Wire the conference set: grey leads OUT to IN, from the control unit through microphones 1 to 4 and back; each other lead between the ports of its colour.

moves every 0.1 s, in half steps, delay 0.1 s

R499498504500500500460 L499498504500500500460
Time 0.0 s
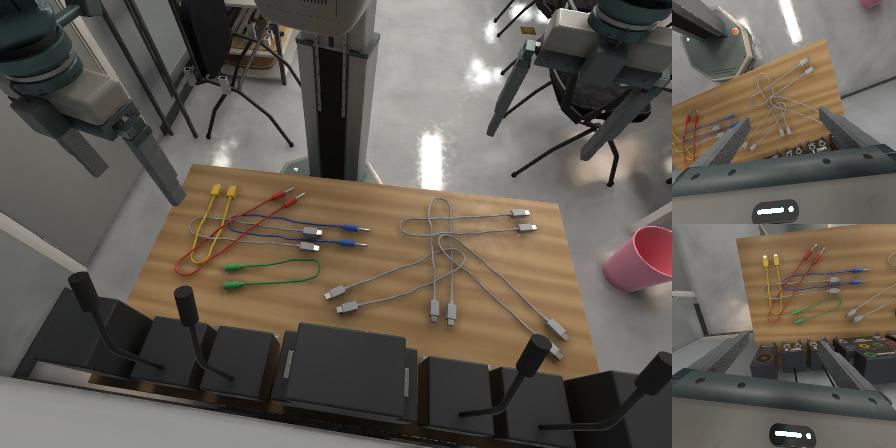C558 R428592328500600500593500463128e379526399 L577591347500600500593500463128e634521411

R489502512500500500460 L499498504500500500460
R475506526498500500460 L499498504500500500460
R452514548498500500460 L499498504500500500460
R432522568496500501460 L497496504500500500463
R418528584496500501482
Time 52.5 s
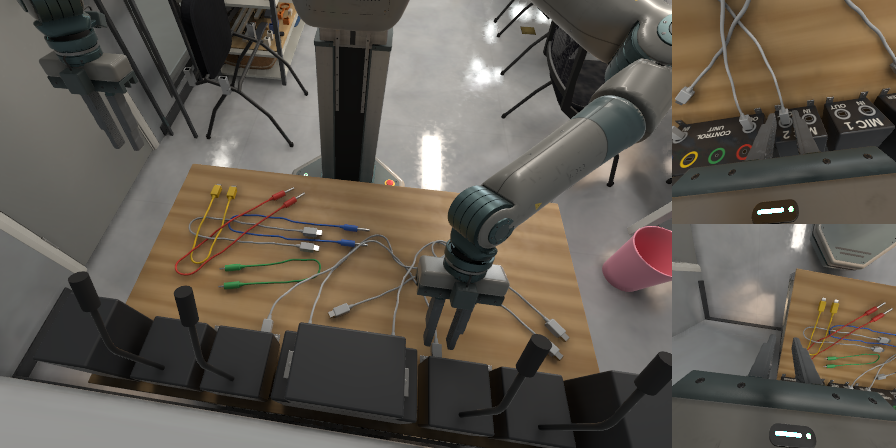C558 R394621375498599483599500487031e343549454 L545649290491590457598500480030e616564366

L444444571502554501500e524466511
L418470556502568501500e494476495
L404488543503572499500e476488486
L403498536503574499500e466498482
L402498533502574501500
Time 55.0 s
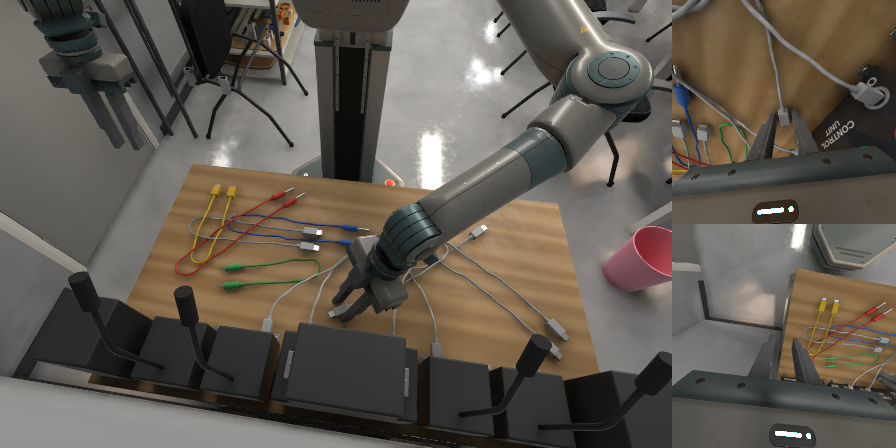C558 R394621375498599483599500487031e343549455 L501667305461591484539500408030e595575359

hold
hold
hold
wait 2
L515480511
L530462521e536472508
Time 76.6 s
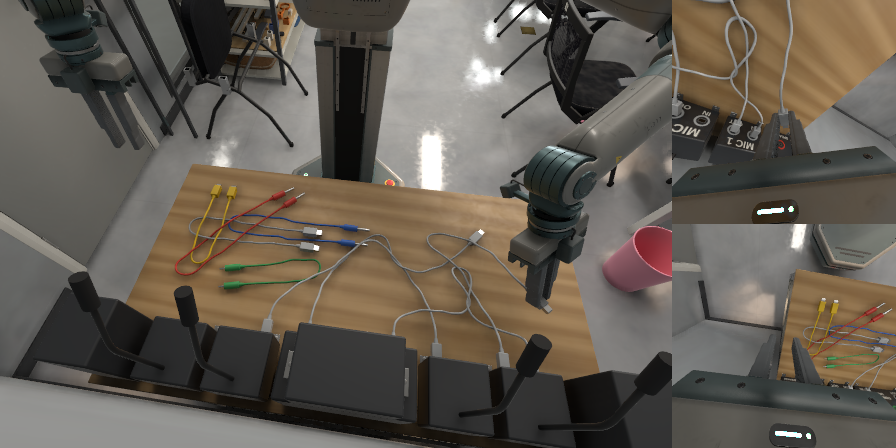C558 R394621375498599483599500487031e343549454 L586647302519590461591499543017e638561380

L376488459500570500500e455496463
L374496458499570502500e450498461
L379504456499566502500e443502457
L401530451499556502500e442514459
L430554447497546501500
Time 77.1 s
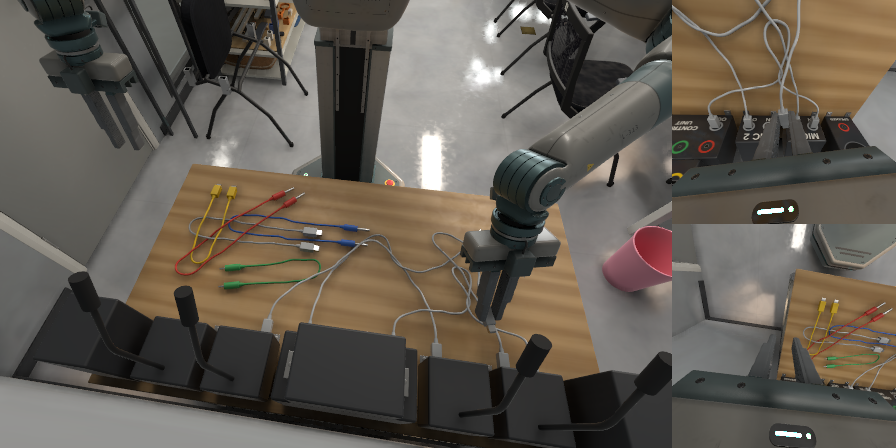C558 R394621375498599483599500487031e343549454 L561649292498590457600500496017e627561372

L463564452497530501500
L486556465
L499534479
hold
L502502501500500500500
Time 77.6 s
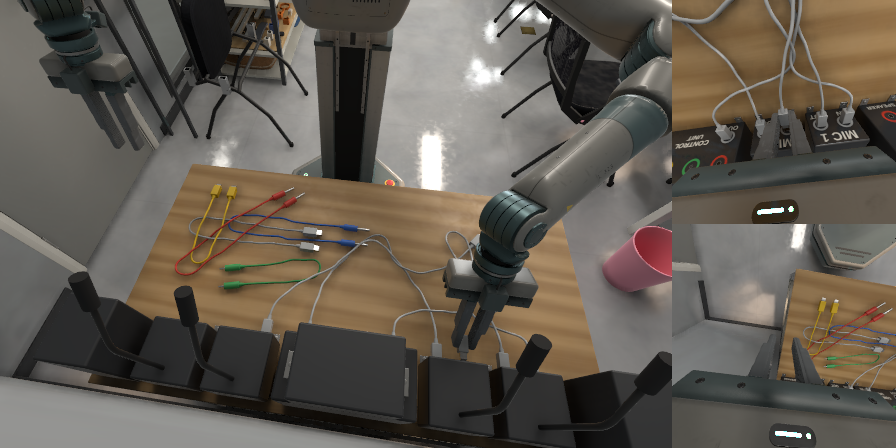C558 R394621375498599483599500487031e343549455 L558658286494590457599500486017e621567369

hold
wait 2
L502498501
L503498499
L504498495
L502498492
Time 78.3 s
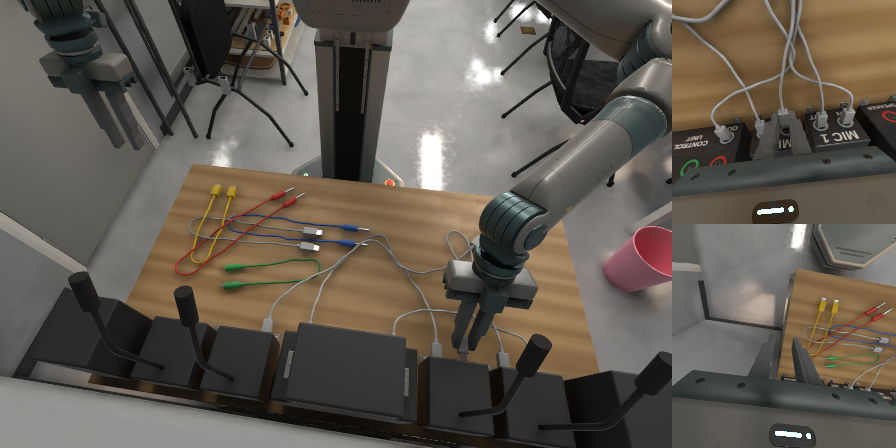C558 R394621375498599483599500487031e343549455 L558658285494590457599500486017e621567368

L501498489
L499498488
L500498487
L499498488
L499498488
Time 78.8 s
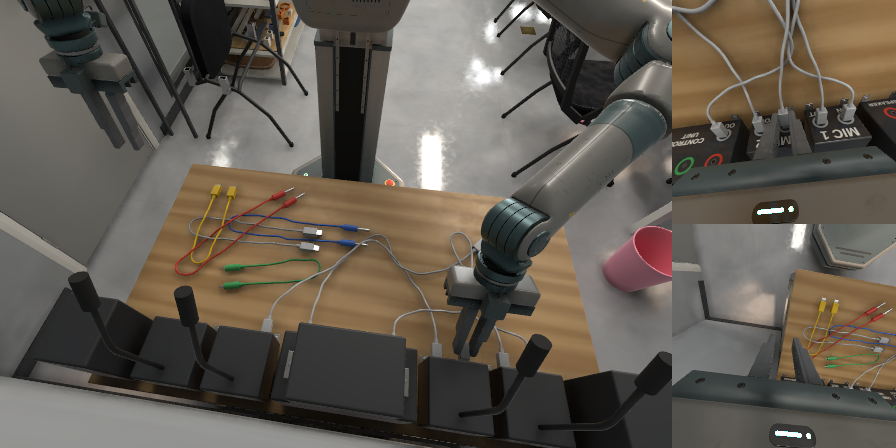C558 R394621376498599483599500487031e343549454 L558658283494590458599500486017e619567367

L500498487500500500500
L500498482
L500498482
L499498479
L498500477
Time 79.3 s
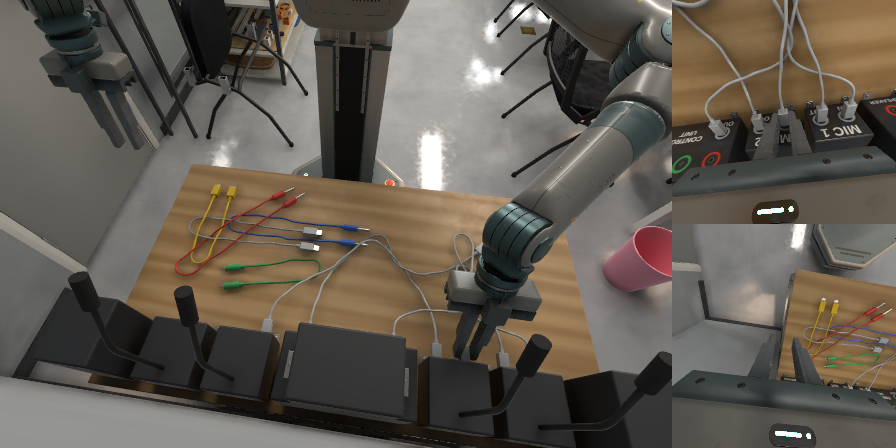C558 R394620376498598483599500487031e343549454 L557658281494591459599500486017e617567366

L498500472
L498500472
L503500499498500499500
L503500499497500501500
hold
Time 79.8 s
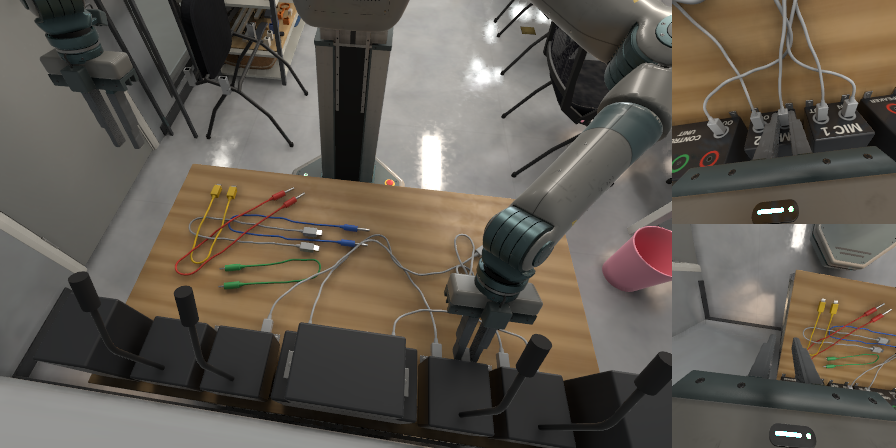C558 R394621376498599483599500487031e343549454 L557658280495591459599500486017e616568366

hold
hold
hold
L500498500497500501500
L501498503
